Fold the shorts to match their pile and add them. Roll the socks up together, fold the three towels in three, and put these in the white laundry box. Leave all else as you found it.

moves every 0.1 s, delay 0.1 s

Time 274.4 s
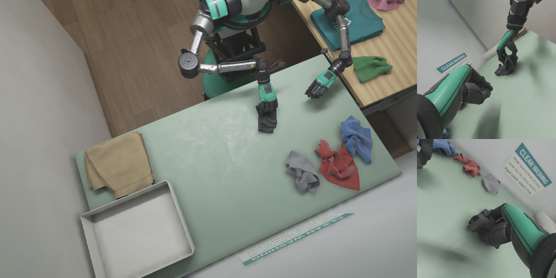C573 R571786382507598480533479408008t517541621i521564625m504564625r487562622l472563609e472743413 L619777394459582461560557557000t513457623i522450625m503449625r488450622l473447609e662762507

Rt502524488i499481493r501496500
R500498500499500500500l500498500
Rm500490496
Ri499480493
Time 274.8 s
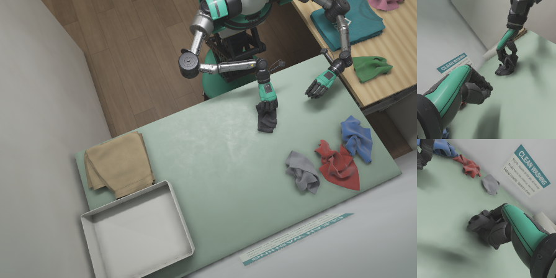C573 R571786382507597479533478408008t516541621i521564625m504563625r488560623l472560609e472743413 L619777394459582461560557557000t513457623i522450625m503449625r488450622l473447609e662762507

R500498500
R500496500t503525488m501490496
R500484497502501500500r500497499
R501472494504501501500e504485498
R502465491504501501500l500499500e508482497
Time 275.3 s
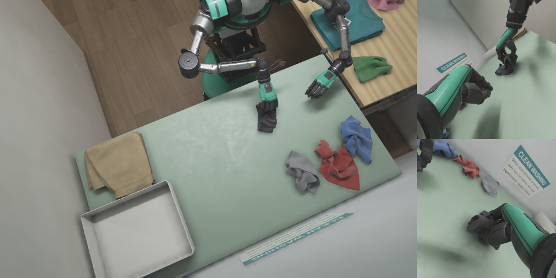C573 R571785382507598479533478408008t516541622i520564625m504563625r488560623l472560609e472742413 L619777394459582461560557557000t513457623i522450625m503449625r488450622l473447609e662762508

R503466490504501502500e508484497
R502468488505502502500e510486497
R502469486504502501500t503526487
R502472485503501501500m501490496
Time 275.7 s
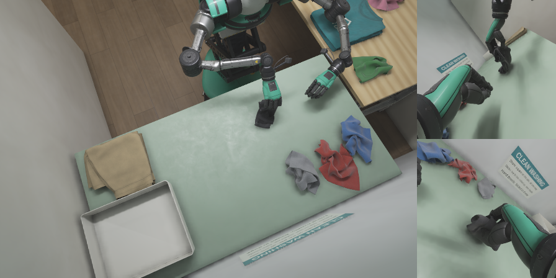C573 R572769378505599486531486406008t516541622i520564625m504563625r487559622l472559609e475735412 L619777394459582461560557557000t513457623i522450625m503449625r488450622l473447609e662762507

R503473485
R503474483500501500500i500480493
R503475480
R502476478500501500500
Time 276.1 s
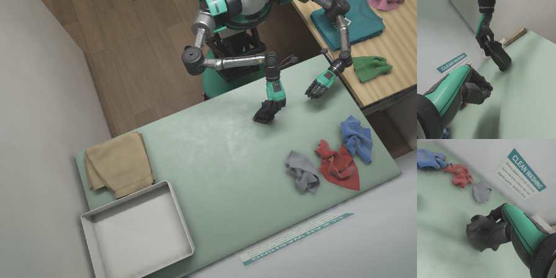C573 R573758372504599489530489405008t516541622i520564625m504563625r487559622l472559609e479731411 L619777394459582461560557557000t513457623i522450625m503449625r488450622l473447609e662762507

R503476476m500489496
R503478474500501500500r500497499e514488499
R503480473
R503481471500501500500i500480493
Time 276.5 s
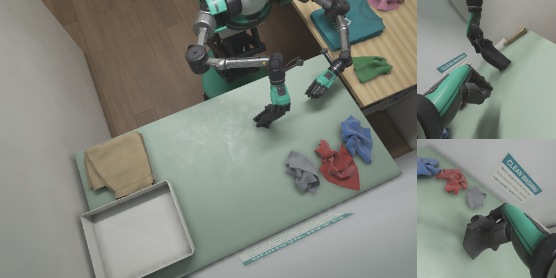C573 R574749362503599490529490405008t516540622i520564625m504563625r487559622l472559609e484727411 L619777394459582461560557557000t513457623i522450625m503449625r488450622l473447609e662762507

R503483472l500499500
R502489482
Rt503527486i498480492
R499499500
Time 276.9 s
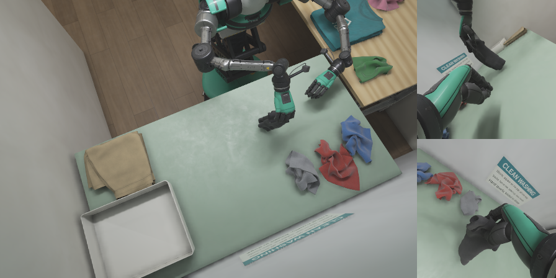C573 R575743352503600491529490405008t517540622i522563626m504563625r487559622l472558609e491724410 L619777394459582461560557557000t513457623i522450625m503449625r488450622l473447609e662762508

hold
hold
hold
hold
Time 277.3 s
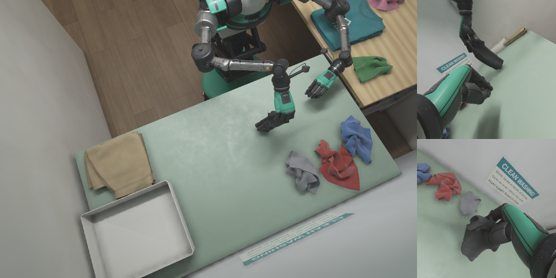C573 R575743352503599490529490405008t517540622i521563626m504562625r487559622l472558609e490724410 L619777394459582461560557557000t513457623i522450625m503449625r488450622l473447609e662762507

R500499500
hold
hold
hold
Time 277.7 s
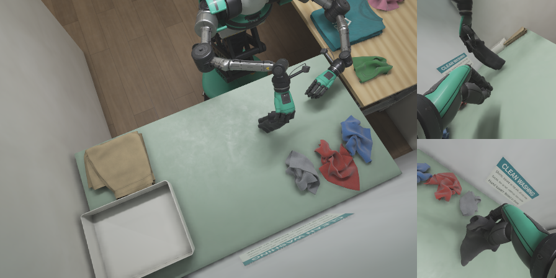C573 R575743352503599490529490405008t517540622i521563626m504562625r487559622l472558609e490724410 L619777394459582461560557557000t513457623i522450625m503449625r488450622l473447609e662762508

hold
Lt499499499
hold
hold
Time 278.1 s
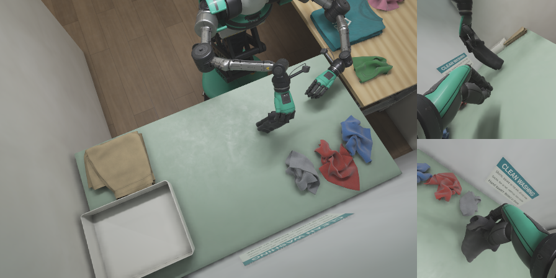C573 R575743352503599490529490405008t517540622i521563626m504562625r487559622l472558609e490724410 L619777394459582461560557557000t512457623i522450625m503449625r488450622l473447609e662762507

hold
hold
hold
hold
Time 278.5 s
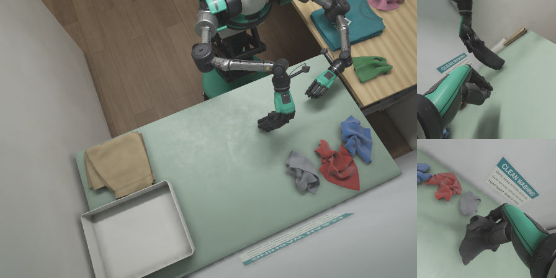C573 R575743352503599490529490405008t517540622i521563626m504562625r487559622l472558609e490724410 L619777394459582461560557557000t512457622i522450625m503449625r488450622l473447609e662762508

hold
hold
hold
Lt500498500
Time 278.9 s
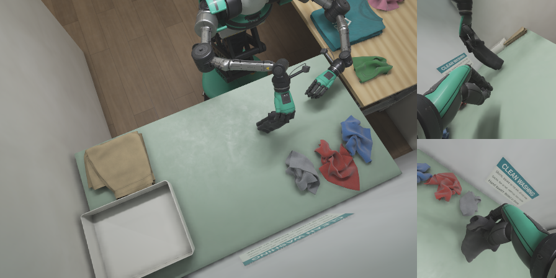C573 R575743352503599490529490405008t517540622i521563626m504562625r487559622l472558609e490724410 L619777394459582461560557557000t512457622i522450625m503449625r488450622l473447609e662762508

hold
hold
Lt500498499
R498501505
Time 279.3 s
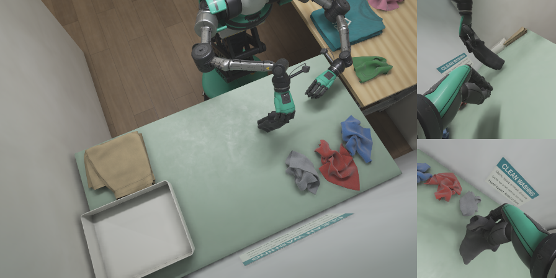C573 R575743352503599490529490405008t517540622i521563626m504562625r487559622l472558609e490724410 L619777394459582461560557557000t512457623i522450625m503449625r488450622l473447609e662762508

R496504514
R493507520
R493508522
R493509522
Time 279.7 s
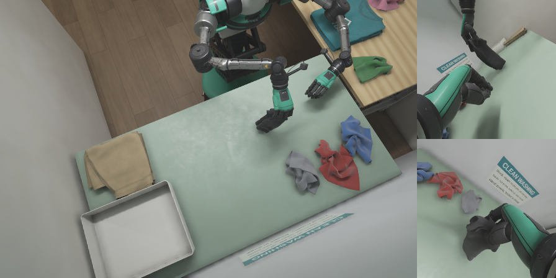C573 R574744356503599490529489405008t517540622i521563626m504562625r487559622l472558609e487726411 L619777394459582461560557557000t512457623i522450625m503449625r488450622l473447609e662762508

R494509522e487501502
R494511521502500501500
R494511520502501501500
R494513520502502501500
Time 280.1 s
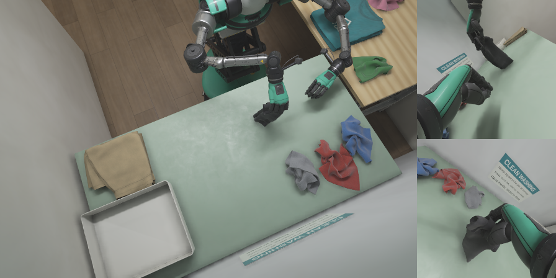C573 R571748365503599490529490405008t517540622i521563626m504562625r487559622l472558609e481727411 L619777394459582461560557557000t512457623i522450625m503449625r488450622l473447609e662762507

R494513519502502500500
R495515519502502500500
R495515519502502501500
R495516520502501501500
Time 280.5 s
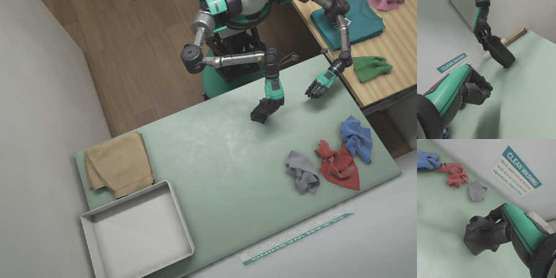C573 R569753372503600492527492404008t517540622i521563626m504562625r487559622l472558609e478729412 L619777394459582461560557557000t512457623i522450625m503449625r488450622l473447609e662762507

R495516519502501501500
R495517519503501501500e495503501
R495517519e493502502
R495517519502501500500t503528486
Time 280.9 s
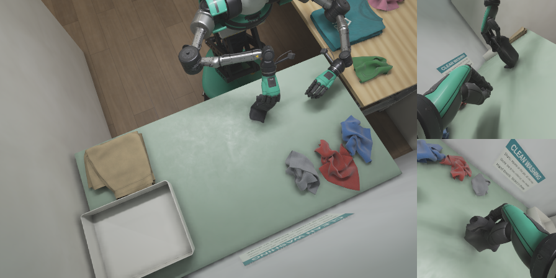C573 R567761381501600495525495403008t516540622i521563625m504562625r487559622l472558609e475732412 L619777394459582461560557557000t512457623i522450625m503449625r488450622l473447609e662762507

R495518519502501500500r500497499
R495520519502500501500
R495519518502500501500
R495519517502500501500
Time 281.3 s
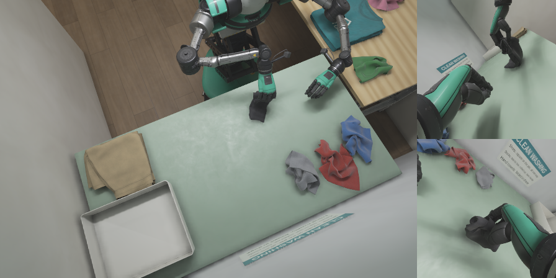C573 R565769388501600497524497403008t516540622i521563625m504562625r487559622l472558609e472734413 L619777394459582461560557557000t512457623i522450625m503449625r488450622l473447609e662762508

R496518517502500501500
R497517515505500501500
R497517513509500502500
R497516511513500503500
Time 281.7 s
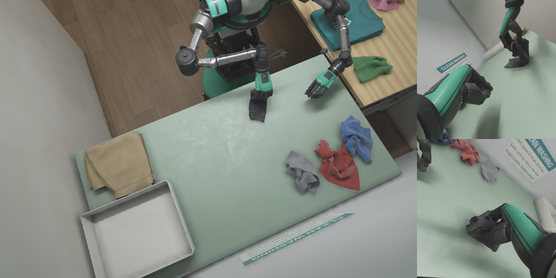C573 R563775395500600500524500403008t516540622i521563625m504562625r487558622l472558609e471737413 L619777394459582461560557557000t512457623i522450625m503449625r488450622l473447609e662762508

R498514508514500504500
R499511504514500503500
R500509501514500503500
R501506498514500503500e507499497
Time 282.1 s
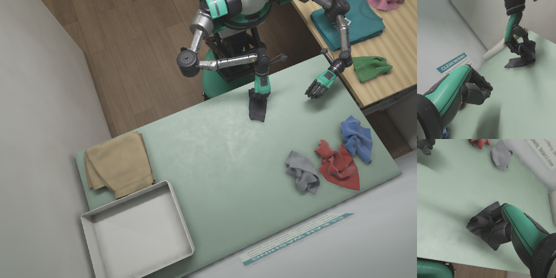C573 R562782399495598519524520405008t516539623i521562625m504562625r487558622l472558609e472739413 L619777394459582461560557557000t512457623i522450625m503449625r488450622l473447609e662762508

R501505496513500503500
R502504494513500503500
R502504492513500503500
R502504490513500504500
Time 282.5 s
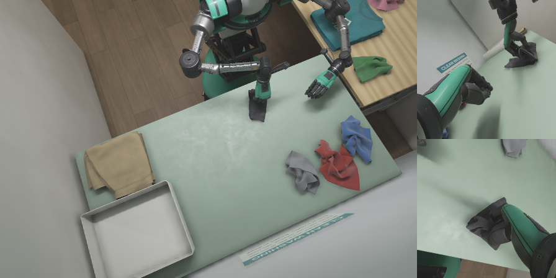C573 R562785399491592538522539411008t516539623i521562625m504562625r487558622l472558609e475740412 L619777394459582461560557557000t512457623i522450625m503449625r488450622l473447609e663762507

R503502487513500503500
R503501488511500502500
Ri499481493
hold
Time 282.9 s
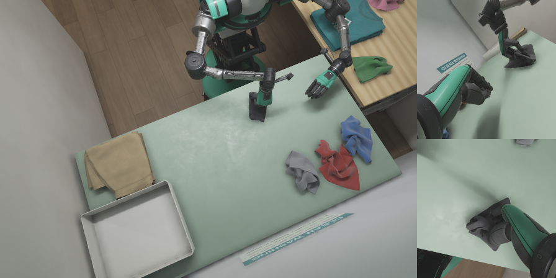C573 R563786395487584553520554418008t516539623i521562625m504562625r487558622l472558609e481741411 L619777394459582461560557557000t512457623i522450625m503449625r488450622l473447609e663762507

Rm500490496
Rt503530485i499481493
R498500498499504500500m501490496
R496500495496510500500l500499500
